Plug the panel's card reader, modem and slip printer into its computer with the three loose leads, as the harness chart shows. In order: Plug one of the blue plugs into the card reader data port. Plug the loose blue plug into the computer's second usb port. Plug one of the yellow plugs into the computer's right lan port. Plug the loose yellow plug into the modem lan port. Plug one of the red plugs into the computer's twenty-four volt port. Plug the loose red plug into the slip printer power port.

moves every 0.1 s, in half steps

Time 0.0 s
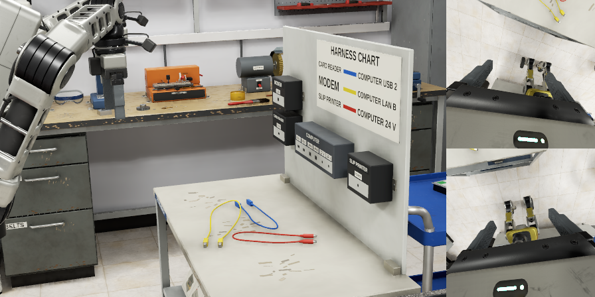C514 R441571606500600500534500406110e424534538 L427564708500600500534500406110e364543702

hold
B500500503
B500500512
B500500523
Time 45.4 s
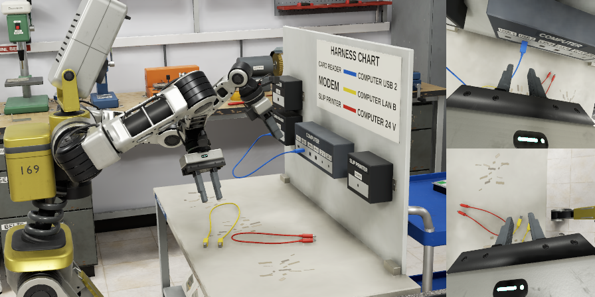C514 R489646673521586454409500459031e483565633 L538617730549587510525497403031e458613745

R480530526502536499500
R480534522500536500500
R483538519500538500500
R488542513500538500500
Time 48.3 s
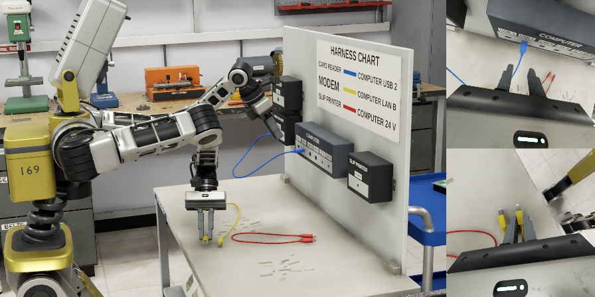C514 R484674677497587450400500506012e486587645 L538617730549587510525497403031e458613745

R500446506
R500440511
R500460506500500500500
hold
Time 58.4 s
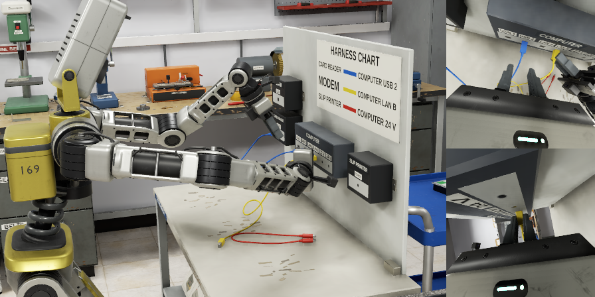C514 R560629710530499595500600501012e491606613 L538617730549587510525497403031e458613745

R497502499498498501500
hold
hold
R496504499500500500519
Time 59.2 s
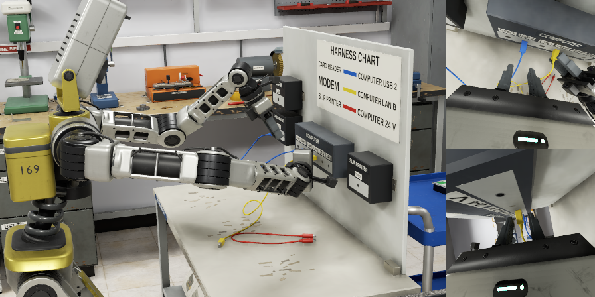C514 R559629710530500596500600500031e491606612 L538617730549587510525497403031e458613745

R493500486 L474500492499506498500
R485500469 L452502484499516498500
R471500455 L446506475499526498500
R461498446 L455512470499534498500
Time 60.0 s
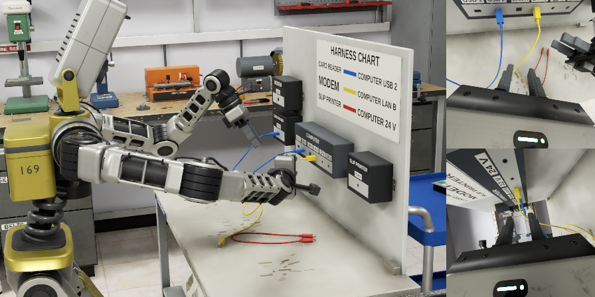C514 R544629694530500595500600500031e485606588 L522621718552585488485496401031e451623755

R430482470 L472524459497540499500
R425462457 L472522459497540499500
R430448447 L472524459499538498500
R437438444 L474526458499538496500
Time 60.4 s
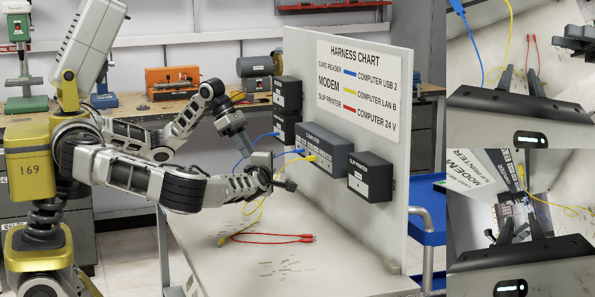C514 R529622685530500595500600500031e477605572 L516626709547584472456495410031e448629757

R444434444 L474526458497538497500
R449436446 L474524458497538499500
R458446455 L474524458497538499500
R471460466 L476526458497538497500
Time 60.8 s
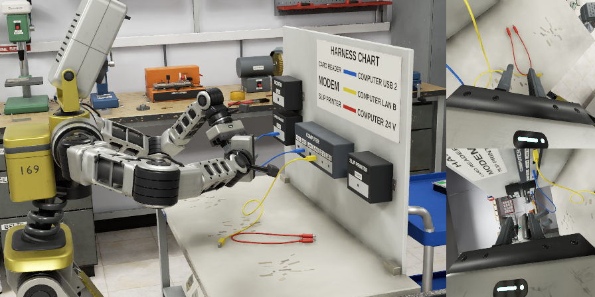C514 R518608673530500595500600500031e465597559 L511632700538582458432494427031e446633756

R485478482 L475528460499538496500
L475526460499538496500
L475528460499538498500
L476530462499538498500
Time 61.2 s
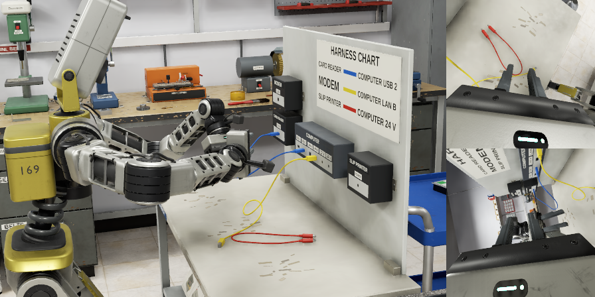C514 R516606671530500596500600500031e462595557 L505638691526581448414496449031e444637754

L476530462497538499500
L474530465497538499500
L475532466499538496500
L478536468499538496500
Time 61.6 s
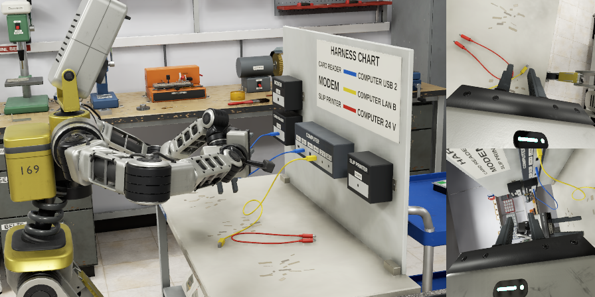C514 R516606671529500596500600500031e462595557 L500645683512580441403497477031e444639751

L479540471497538499500
L481540477497538499500
L484544485499538496500
L488548491499536496500
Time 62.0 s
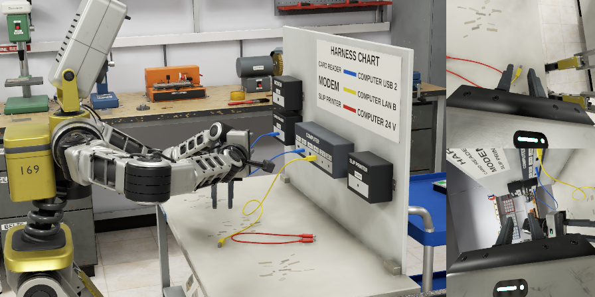C514 R516606671529500596500600500031e462595557 L495654678495579439400499506031e444641748

L492554496499530498500
L497552499499522498500
L497534499
hold
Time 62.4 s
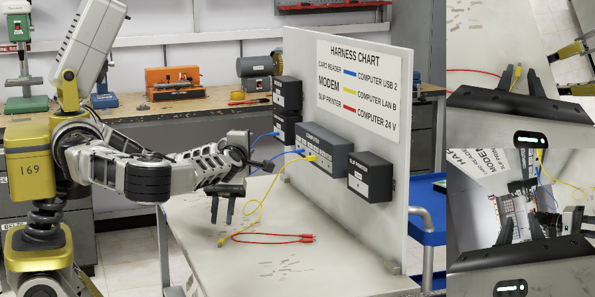C514 R516606671529500596500600500031e462595557 L494664677486579440403500523031e443643746

L501500502500500500500
hold
hold
L501516496500498500494
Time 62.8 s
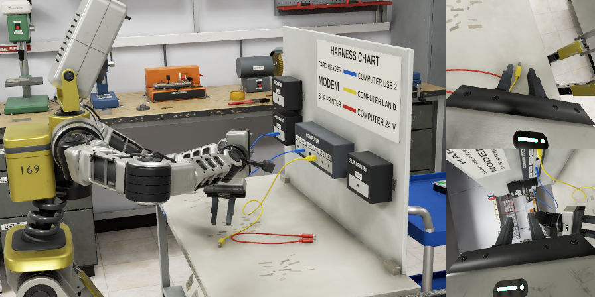C514 R516606671529500596500600500031e462595557 L494664677486579440403500523031e443643746

L500532494
L501542496500496500500
L501542497
L499536498
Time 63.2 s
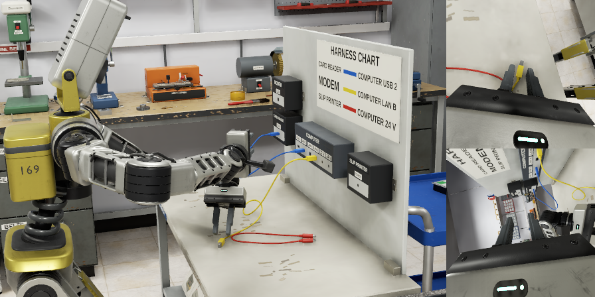C514 R516606671529500596500600500031e462595557 L495672676487579440402500521025e441646745

L499528498
L500516500
L500508500
hold
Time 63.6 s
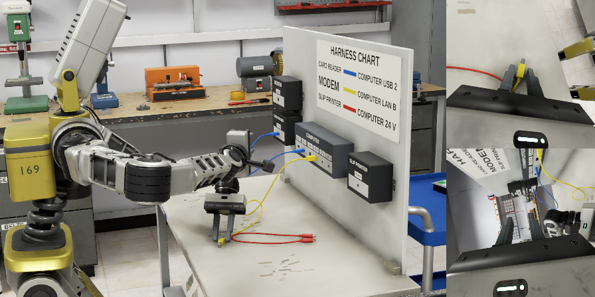C514 R516606671529500596500600500031e462595557 L494676676487579440402500521025e440647745

hold
L500500500500500500475
hold
hold
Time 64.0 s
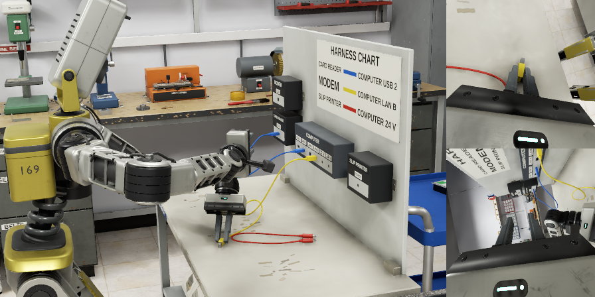C514 R516606671529500596500600500031e462595557 L494676676487579440402500521012e440647745

hold
L500496500
L501480502
L501460502
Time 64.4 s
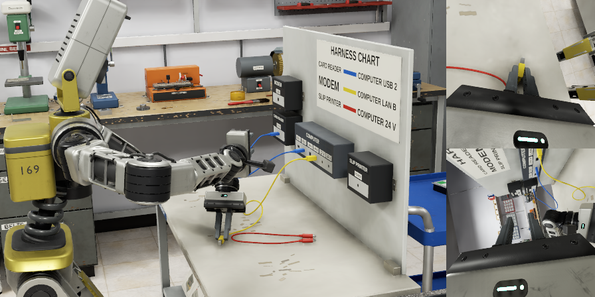C514 R516606671529500596500600500031e462595557 L494674676487579440402500521012e441647745

L502444506
L502440510
L501462508
hold
